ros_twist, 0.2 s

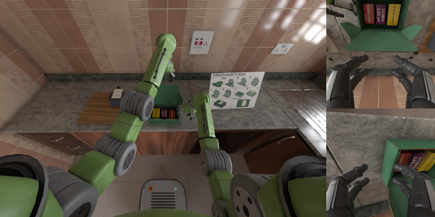R 592 -155 965, 34 23 -91, -8 97 22, 57, tips 18 -36 147, 18 37 146, -18 36 147, -18 -36 146. L 705 -11 1188, 30 0 -96, 3 100 1, 55, tips 18 36 147, 18 -35 147, -18 -36 147, -18 36 147. Base. Head 0 52. Camera 107 -1 1633, 62 0 -79, 0 -100 0

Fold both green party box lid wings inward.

right_twist: {linear: {x: 0.000, y: 0.000, z: 0.000}, angular: {x: 0.00, y: 0.00, z: 0.00}}
right_gripper: {position: 0.053}
right_thumb: {thumb_x: 0.000, thumb_y: 0.000, thumb_z: 0.000}
right_index: {index_x: 0.000, index_y: 0.000, index_z: 0.000}
right_middle: {middle_x: 0.000, middle_y: 0.000, middle_z: 0.000}
right_ring: {ring_x: 0.000, ring_y: 0.000, ring_z: 0.000}
left_twist: {linear: {x: 0.022, y: 0.000, z: -0.059}, angular: {x: 0.00, y: 0.00, z: 0.00}}
left_gripper: {position: 0.056}
left_thumb: {thumb_x: 0.000, thumb_y: 0.000, thumb_z: 0.000}
left_index: {index_x: 0.000, index_y: 0.000, index_z: 0.000}
left_middle: {middle_x: 0.000, middle_y: 0.000, middle_z: 0.000}
left_ring: {ring_x: 0.000, ring_y: 0.000, ring_z: 0.000}
cmd_vel: {linear: {x: 0.000, y: 0.000}, angular: {z: 0.00}}
head: {pan: 0.00, tilt: 0.00}
